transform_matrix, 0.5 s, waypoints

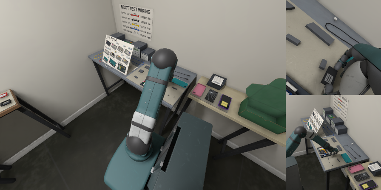R 152 -600 871, 15 -2 -99, -8 -100 1, 23, tips 17 20 107, 17 72 108, 6 44 67. Base. Head -59 50. Camera -21 106 1540, 33 -55 -77, -86 -51 0
matrix: 0.985 -0.082 0.151 0.152 -0.080 -0.997 -0.019 -0.600 0.152 0.006 -0.988 0.871; gripper: 0.023; thumb: 0.017 0.020 0.107; index: 0.017 0.072 0.108; middle: 0.006 0.044 0.067
base: 0.000 0.000 0.000
head: -1.035 0.874

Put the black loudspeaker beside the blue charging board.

matrix: 0.985 -0.083 0.149 0.178 -0.081 -0.997 -0.019 -0.516 0.150 0.006 -0.989 0.909; gripper: 0.008; thumb: 0.017 0.024 0.106; index: 0.017 0.068 0.107
base: 0.000 0.000 0.001
head: -1.033 0.875
